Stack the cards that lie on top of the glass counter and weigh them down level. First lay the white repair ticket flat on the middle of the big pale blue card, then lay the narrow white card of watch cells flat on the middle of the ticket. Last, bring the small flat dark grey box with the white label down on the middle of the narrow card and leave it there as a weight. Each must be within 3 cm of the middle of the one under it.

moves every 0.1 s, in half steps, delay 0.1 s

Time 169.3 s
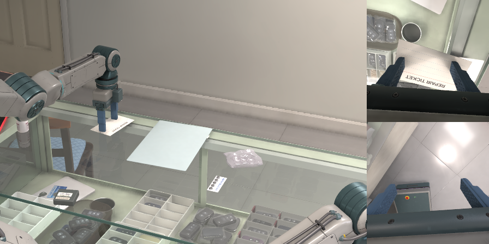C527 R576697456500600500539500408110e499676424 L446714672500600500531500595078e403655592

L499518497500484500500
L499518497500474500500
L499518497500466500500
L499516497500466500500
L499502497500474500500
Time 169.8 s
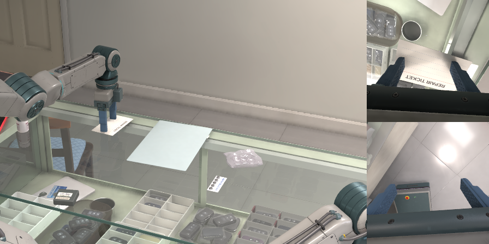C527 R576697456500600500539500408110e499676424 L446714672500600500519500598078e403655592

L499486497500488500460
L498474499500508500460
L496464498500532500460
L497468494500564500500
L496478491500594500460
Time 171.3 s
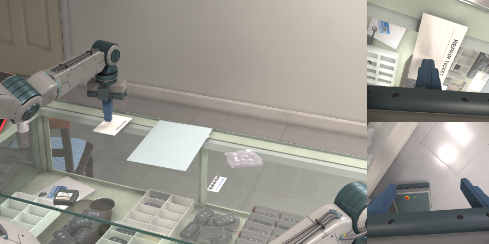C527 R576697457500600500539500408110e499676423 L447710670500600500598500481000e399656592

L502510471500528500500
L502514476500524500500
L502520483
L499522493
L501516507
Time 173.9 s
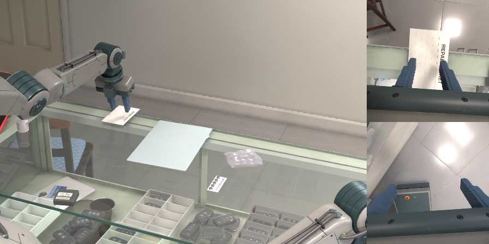C527 R576697457500600500539500408110e499676424 L455708691513593534593500463050e404654593

L520506552535500485533
L515520540526500489500
L509528525517500493500
L504526509
L502518501
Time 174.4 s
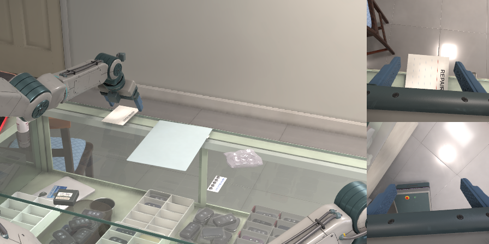C527 R576697457500600500539500408110e499676423 L458712701520583551593500464092e405654592

hold
hold
hold
L497496494
hold
hold
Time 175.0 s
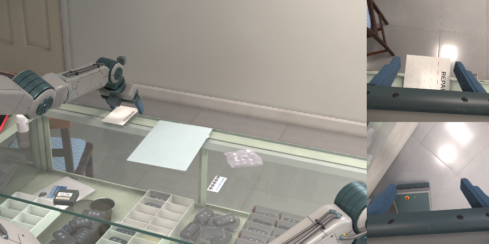C527 R576697457500600500539500408110e499676423 L459714701520583552593500464092e408653592

L498494495500500500481
hold
L498494495
hold
hold
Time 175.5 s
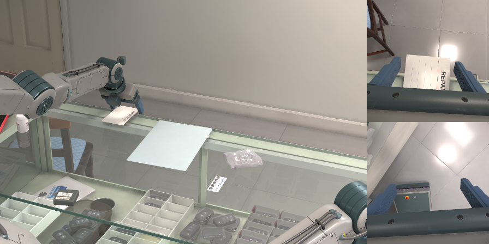C527 R576697457500600500539500408110e499676423 L459715701520583552593500464082e408652592

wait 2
L497490494
L497484494
L497474496
L497466496
L498460495
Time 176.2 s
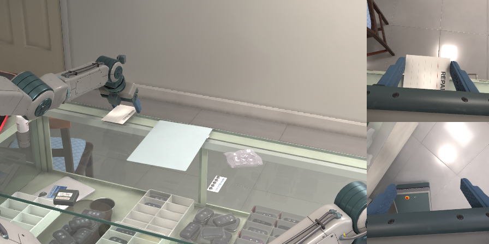C527 R576697457500600500539500408110e499676423 L459713701520583552593500464076e407653592

L497462494
L497472494
hold
hold
hold
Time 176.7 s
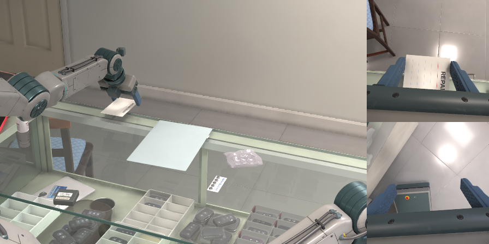C527 R576697457500600500539500408110e499676423 L458707701520583552593500464076e404654592

L497484496
L501472494
L513464480
L530466462503500499500
L552476437504500497500
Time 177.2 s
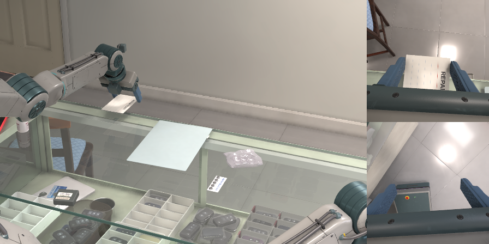C527 R576697457500600500539500408110e499676423 L460703700520583552593500464076e403655592

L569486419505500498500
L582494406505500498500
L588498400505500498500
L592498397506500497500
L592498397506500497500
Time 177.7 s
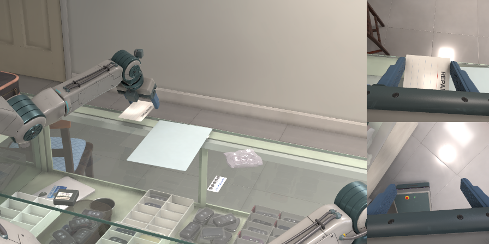C527 R576697457500600500539500408110e499676423 L476702682521581555593500464076e402666586

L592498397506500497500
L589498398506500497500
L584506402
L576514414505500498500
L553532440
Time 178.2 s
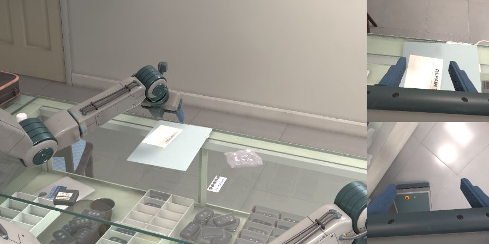C527 R576697457500600500539500408110e499676424 L495703660523578559593500464073e411677575

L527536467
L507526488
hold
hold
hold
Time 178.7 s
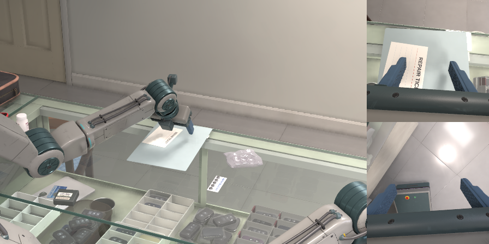C527 R576697457500600500539500408110e499676424 L501708655523577560593500464073e416680569

hold
L492496498495500502460
L483496498491500504460
L469498499483502507460
L461500497477502508460
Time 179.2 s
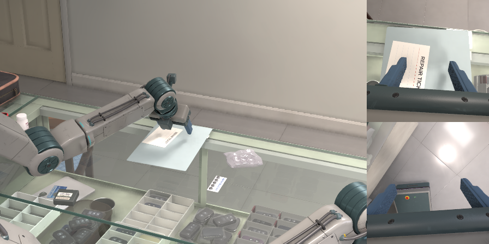C527 R576697457500600500539500408110e499676424 L499708655522579557593500464061e415680569

L453498499474502511460
L453500499472502510467
L458510498475502509500
L467520498480500507500
L481522497
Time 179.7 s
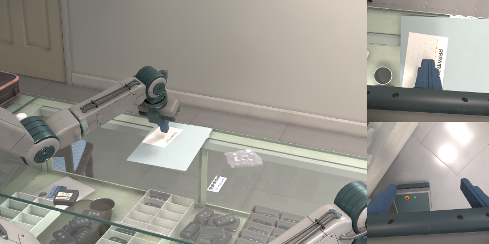C527 R576697457500600500539500408110e499676424 L490710655517590541593500463000e412676575

L490518497
L500510491
L504504484
L511504476
L514504474
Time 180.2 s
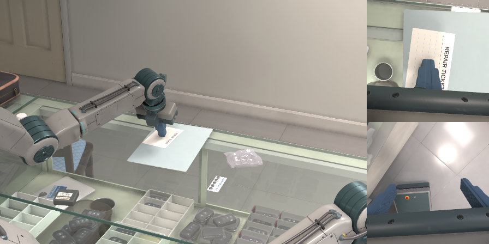C527 R576697457500600500539500408110e499676424 L489713654515591538593500463000e412676575

L515504472
L513504475
L507504483
hold
hold
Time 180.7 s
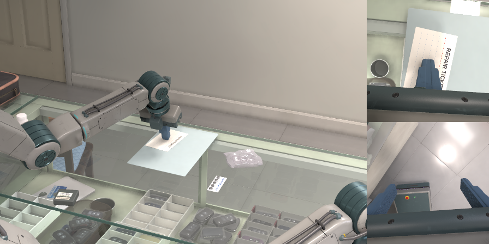C527 R576697457500600500539500408110e499676424 L492713649515591538593500463000e413677573

hold
L497494496
L498482495499502502540
L501472494497504501540
L502468492496508503540
L504476484494514506540
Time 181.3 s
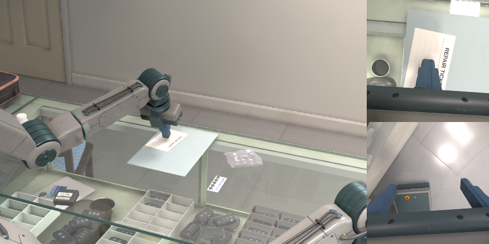C527 R576697457500600500539500408110e499676424 L492710649515592537592500462000e413677573

L508486477493522510540
L513494471489528512540
L516498470485534515540
L515498467484538517540
L517498464484540517537
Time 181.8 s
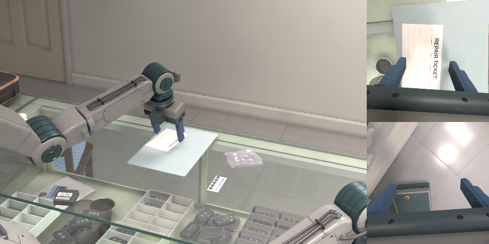C527 R576697457500600500539500408110e499676424 L494709644513595527583504445084e416675574

L516498461484540517500
L515498463484540517500
L514496465484538517500
L514498465484538517500
L514500466484536517500
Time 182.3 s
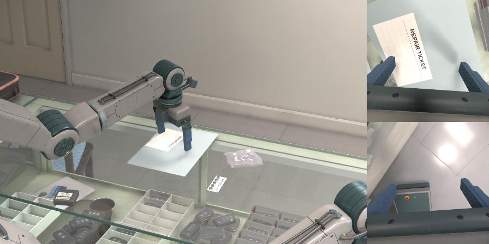C527 R576697457500600500539500408110e499676424 L498709637507599512562505422110e424670573

L510502469487534516500
L509512475490526510500
L504524480494518508500
L502526488495510504500
L499524493
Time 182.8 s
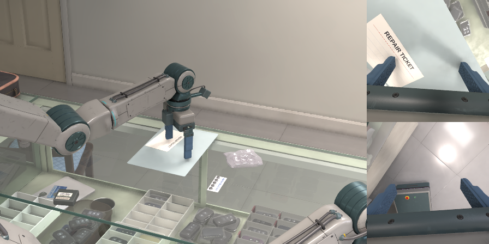C527 R576697457500600500539500408110e499676424 L500712632499600503544503410110e431666571

hold
hold
L496510498502500501500
hold
hold
L496510498504500502460
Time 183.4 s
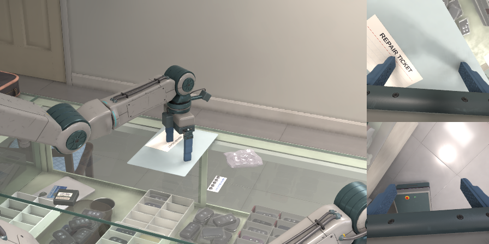C527 R576697456500600500539500408110e499676424 L501714631500600501543501410110e432665571

L496508498504500502460
L496508498504500502460
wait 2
L496508498504500502460
L497508501504500502476
hold
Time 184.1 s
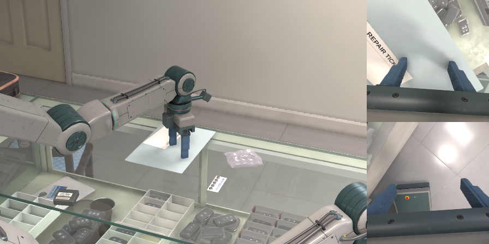C527 R576697456500600500539500408110e499676424 L501714631500600502542502409070e432666571

hold
hold
L495508502
hold
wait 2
L495496502
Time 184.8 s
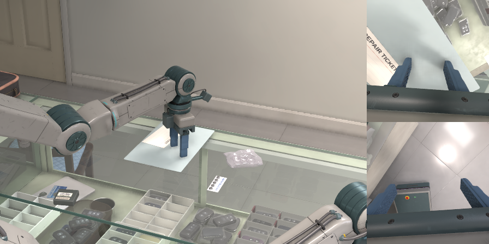C527 R576697456500600500539500408110e499676424 L501714631500600502542502409055e432666571

L494482503502498501540
L491474513500498500540
L486472522498498499540
L483480527498500499540
L483488527498500499524
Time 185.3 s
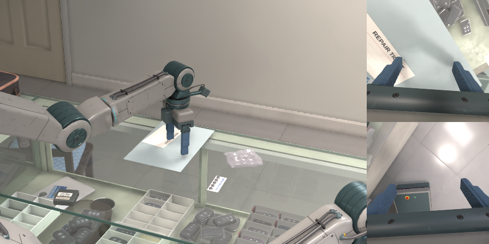C527 R576697457500600500539500408110e499676424 L499711634499600501543501410094e432664572

L488500518
L493508510
L497514501
L498516499
L497516496
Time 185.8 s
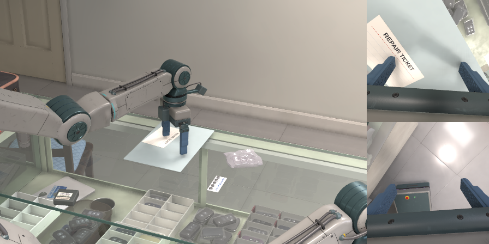C527 R576697457500600500539500408110e499676424 L498712638500600500543501410110e432661575

L497514496
L497510496
hold
hold
hold
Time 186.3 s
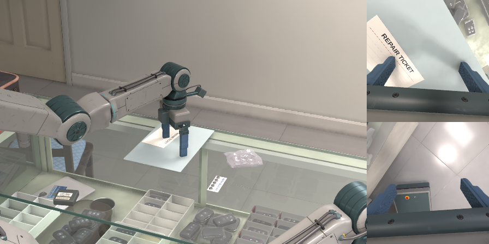C527 R576697456500600500539500408110e499676424 L498714638500600501543501410110e432661574

hold
L498510495499500502489
L499510493500500500478
L501510489
L504510484500500500467
L506510480
L506510480501500503476
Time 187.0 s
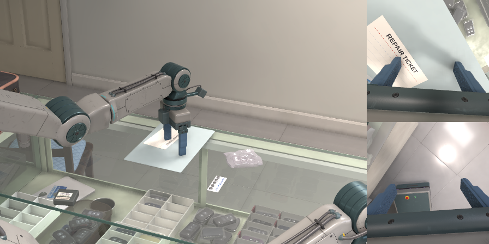C527 R576697457500600500539500408110e499676424 L498714637500600501543501410080e432662574

L506510480
L506510480500500500489
L506510480
L503510481
L505510482
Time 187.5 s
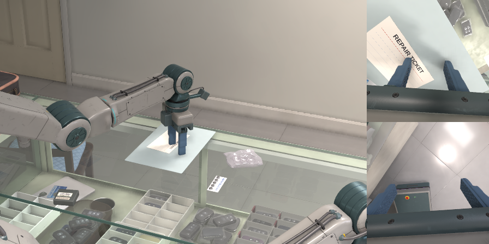C527 R576697457500600500539500408110e499676424 L500714634500600501543501410055e432664572

L504510484499500502500
L503510486
hold
hold
hold
L499510493500500500492
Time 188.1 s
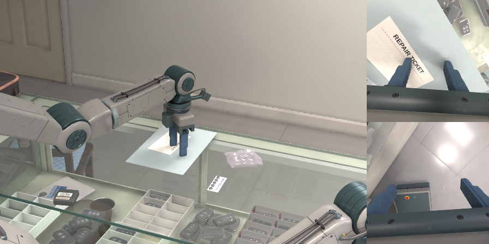C527 R576697457500600500539500408110e499676424 L500714632500600501543501410055e432665571

L499510493500500500484
hold
L499510493499500502476
hold
L500510496
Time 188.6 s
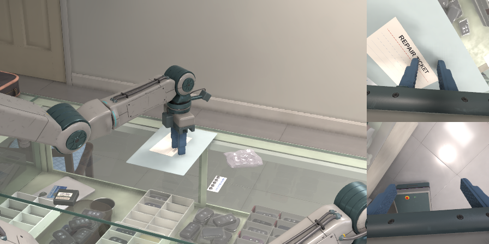C527 R576697456500600500539500408110e499676424 L501714631500600502543502410031e432665571

L500510496500500500500
hold
hold
hold
L498498495
L498484495
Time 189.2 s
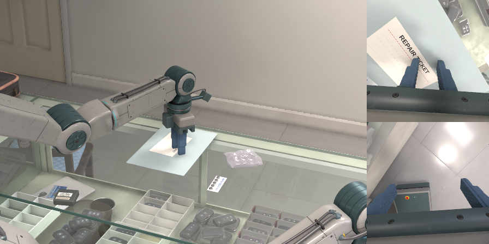C527 R576697457500600500539500408110e499676424 L501714631500600502543502410031e433665571

L498462495
L500438491500498500494
L509426471501488498500
L520430445502476496500
L535452419500466496500
